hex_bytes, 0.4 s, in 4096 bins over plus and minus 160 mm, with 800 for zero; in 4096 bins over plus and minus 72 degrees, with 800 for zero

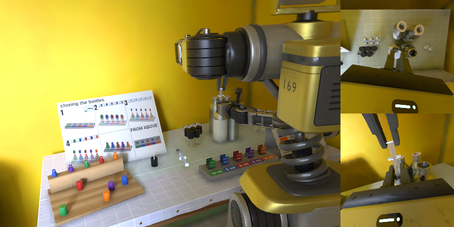R 226 346 1183, -23 -1 97, 97 0 23, 15. L 225 277 1187, -5 94 34, 99 0 15, 16. Base. Camera 1293, -1 31 95, 100 4 0

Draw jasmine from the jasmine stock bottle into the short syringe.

819806806800800800FFF8047FF7E8800800800EBD800800800
